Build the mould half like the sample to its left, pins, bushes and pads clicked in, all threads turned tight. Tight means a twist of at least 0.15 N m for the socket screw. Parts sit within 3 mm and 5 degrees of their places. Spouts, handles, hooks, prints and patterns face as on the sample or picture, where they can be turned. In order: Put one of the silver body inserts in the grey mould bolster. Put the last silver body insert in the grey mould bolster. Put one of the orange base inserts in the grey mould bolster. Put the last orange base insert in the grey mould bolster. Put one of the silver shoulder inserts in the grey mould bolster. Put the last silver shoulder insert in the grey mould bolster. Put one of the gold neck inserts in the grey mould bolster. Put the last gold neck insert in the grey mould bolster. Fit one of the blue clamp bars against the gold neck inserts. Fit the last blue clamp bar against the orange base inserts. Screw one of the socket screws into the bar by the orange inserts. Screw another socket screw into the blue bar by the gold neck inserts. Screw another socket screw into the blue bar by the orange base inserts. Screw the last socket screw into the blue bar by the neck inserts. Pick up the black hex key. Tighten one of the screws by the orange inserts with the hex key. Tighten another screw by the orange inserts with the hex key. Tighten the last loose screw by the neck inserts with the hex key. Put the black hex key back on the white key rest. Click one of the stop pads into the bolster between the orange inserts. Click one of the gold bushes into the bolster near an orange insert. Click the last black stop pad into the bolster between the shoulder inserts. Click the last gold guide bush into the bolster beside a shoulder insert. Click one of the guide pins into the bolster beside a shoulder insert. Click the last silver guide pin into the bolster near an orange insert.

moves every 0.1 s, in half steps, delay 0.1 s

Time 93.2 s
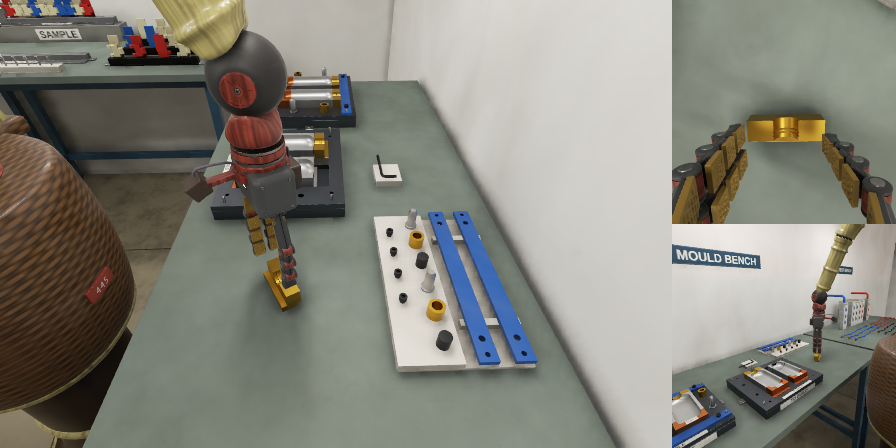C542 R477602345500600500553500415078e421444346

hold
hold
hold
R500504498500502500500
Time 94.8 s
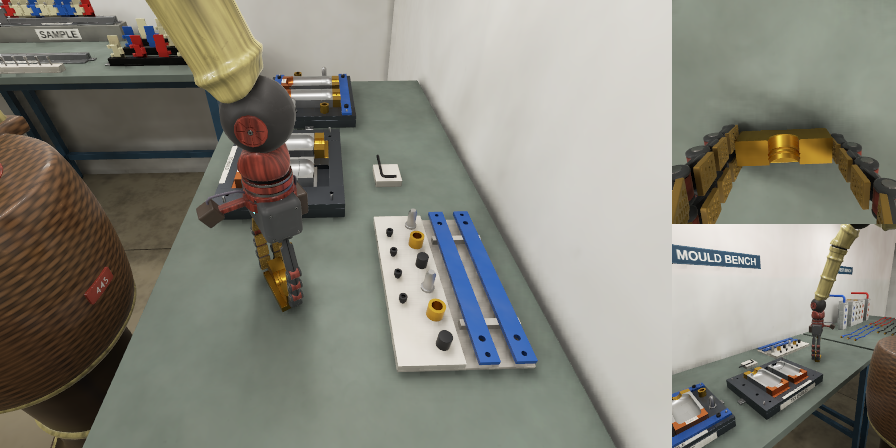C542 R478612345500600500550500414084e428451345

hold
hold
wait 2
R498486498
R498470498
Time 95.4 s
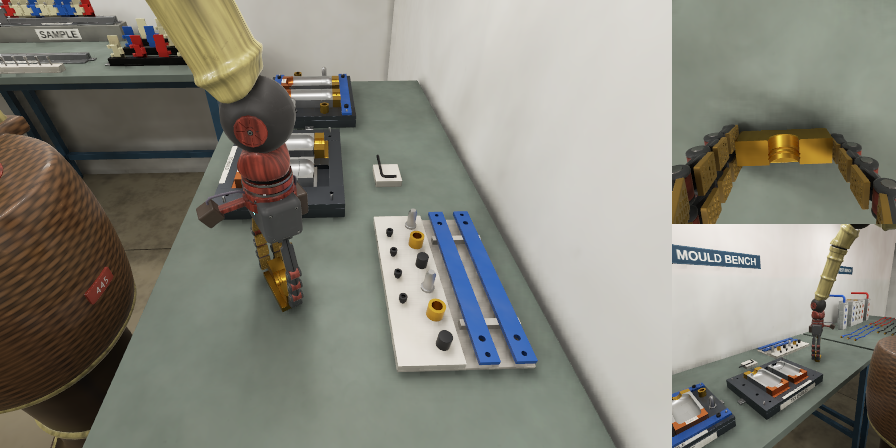C542 R478612345500600500550500414084e428451346

R500440498
R498420502500498500500
R500416514500484498500
R502432530500466500500
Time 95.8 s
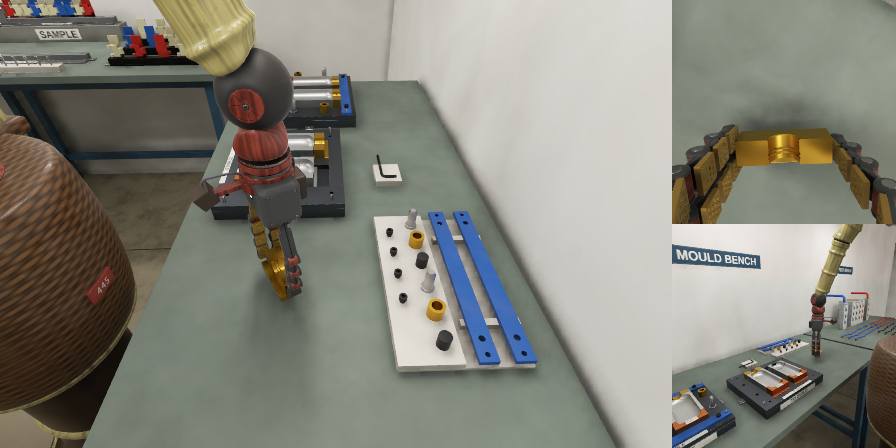C542 R478601346500600500551500414084e420442346

R510456552500442500500
R512480572500424502500
R514492586500408500500
R514494592502400500500
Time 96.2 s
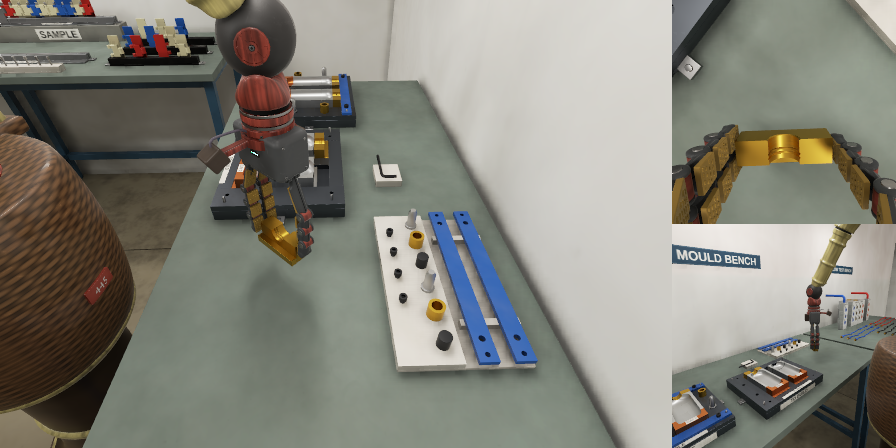C542 R480595358499600499583500445084e419441353

R512494594502398500500
R512492594502398500500
R512492594504396500500
R512494594504396500500
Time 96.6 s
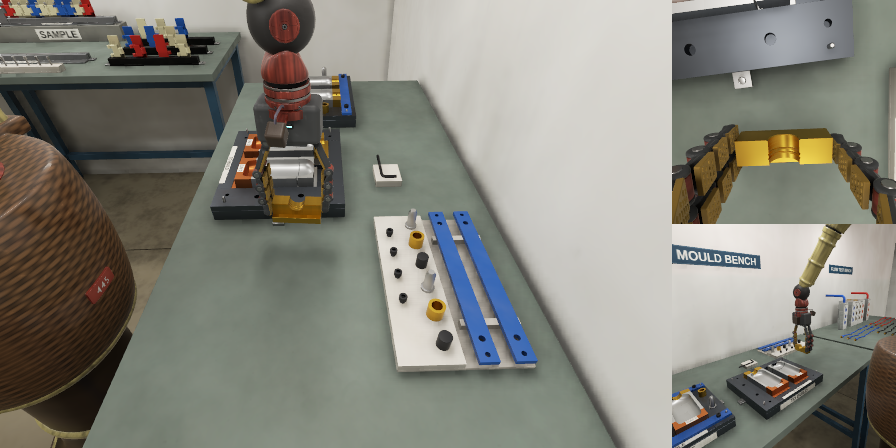C542 R483595375500600499600500505084e420442361

R514494594502396498500
R516492596502398498500
R512492596502398500500
R512494594502398500500
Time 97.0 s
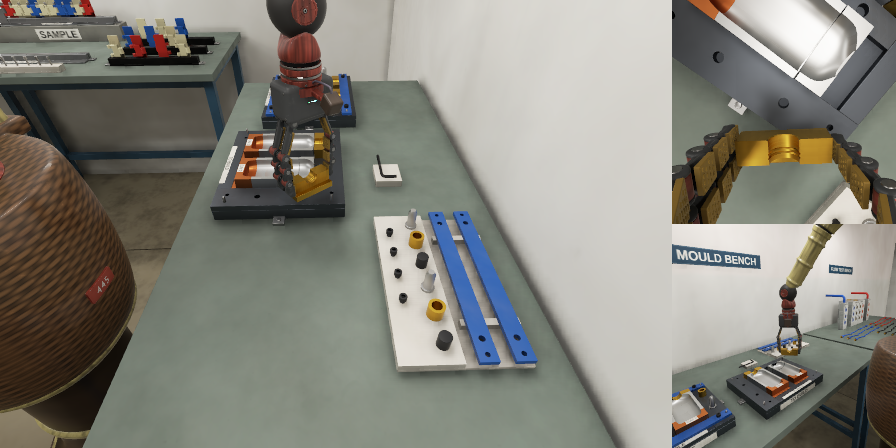C542 R486595395500600499570500571084e422445371

R512494584502408500500
R510494570502422500500
R506500546502444500500
R504504528502466498500
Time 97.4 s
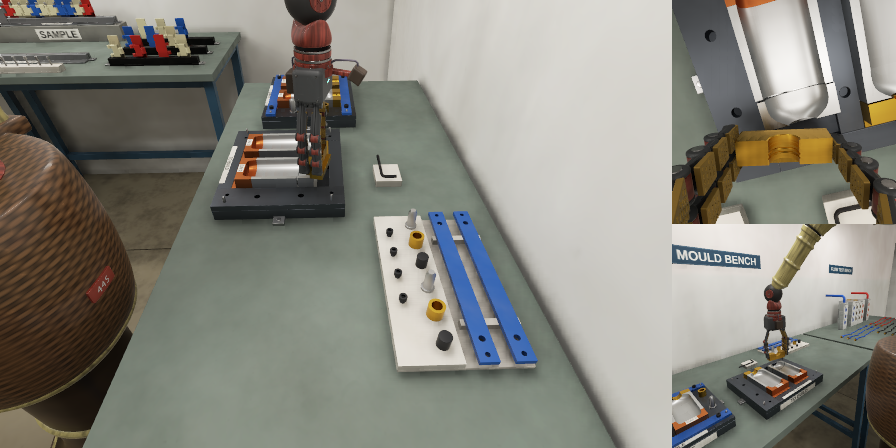C542 R489595414500600499506501600084e424450381

R500502510502484498500
hold
hold
hold
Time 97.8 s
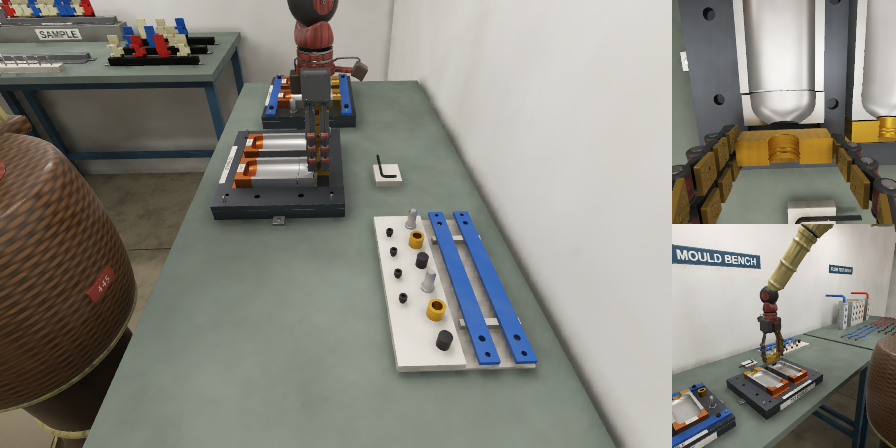C542 R490596417501600500495500600084e425451382

hold
hold
R498498498
R498506498502502500500
R496516496
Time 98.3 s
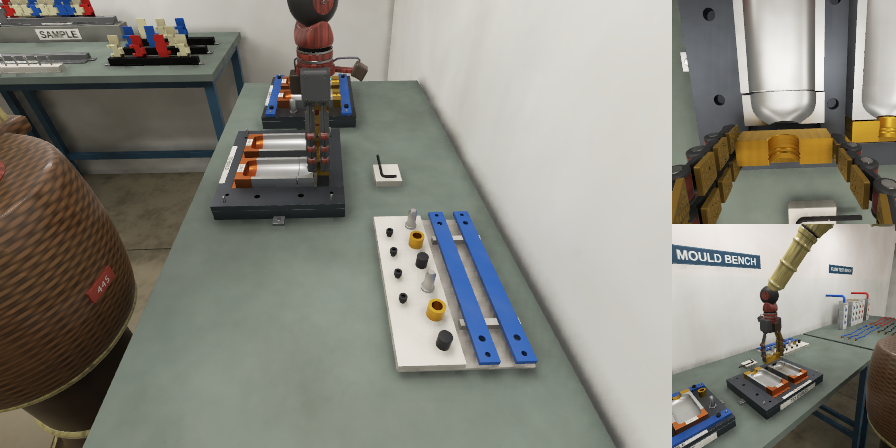C542 R490597417500600500496500600084e425452382

R498520496
R498520498
R498510500
R494502500
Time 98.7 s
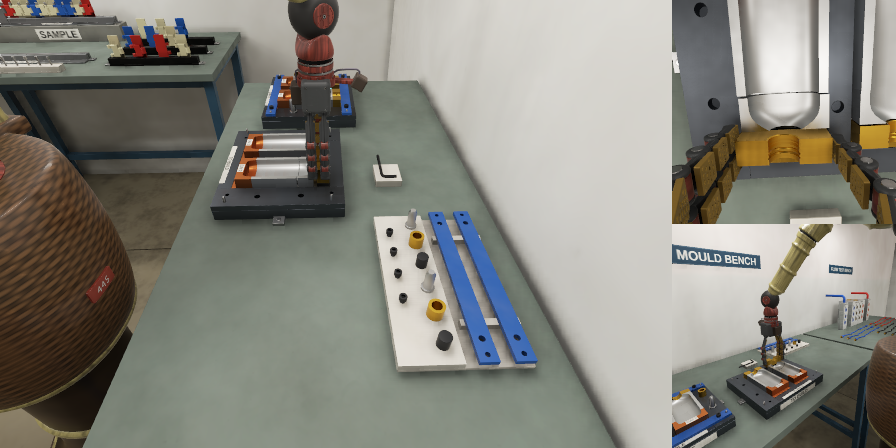C542 R490602417500600501496499600084e427454383

R494500500
R496502498
R498506498
R498510498
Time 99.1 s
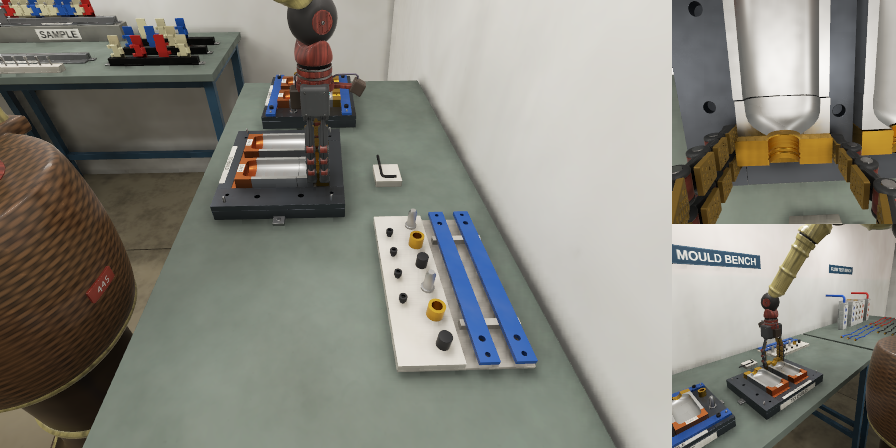C542 R489603417500600500496500600084e427455383

R498508498500500500500
R498502498
hold
hold
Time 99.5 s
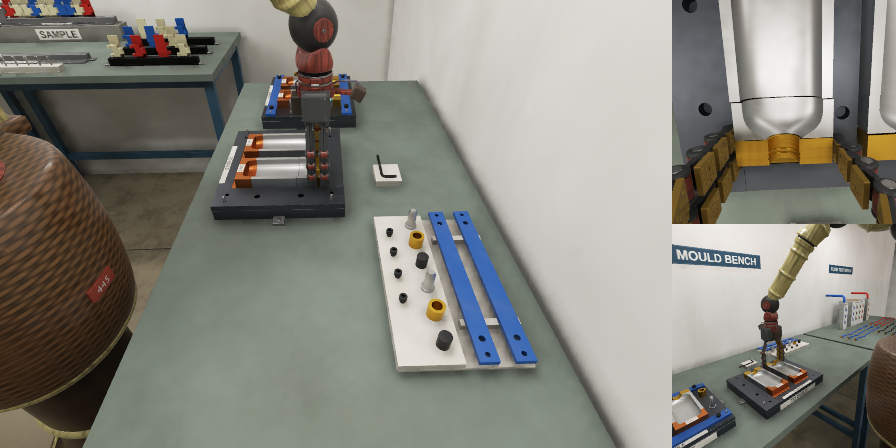C542 R489606417500600500496500600084e429457384

hold
R498498500500500500510
R498498500500500500508
hold
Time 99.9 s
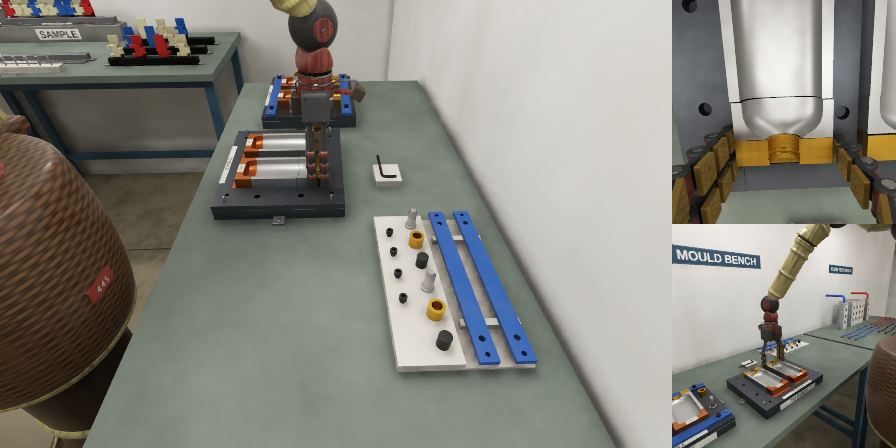C542 R489606417500600500496500600084e429457384

R498498498
hold
hold
hold
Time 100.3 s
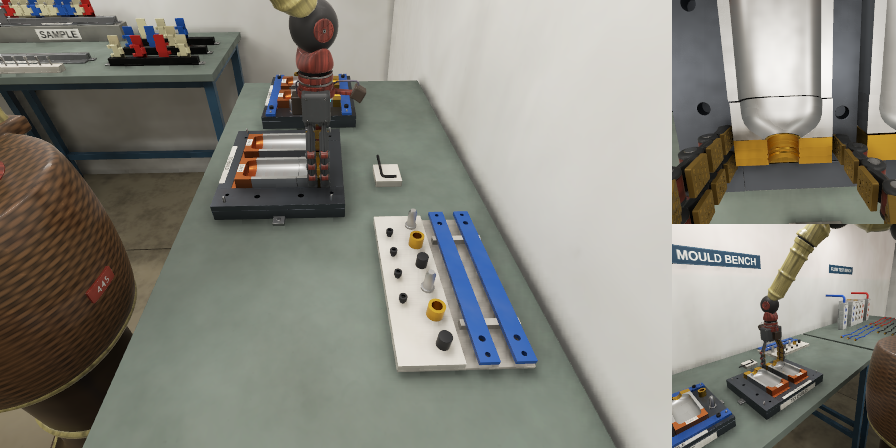C542 R490606417500600500496500600092e429457384

hold
hold
hold
R496496498
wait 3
R498484498
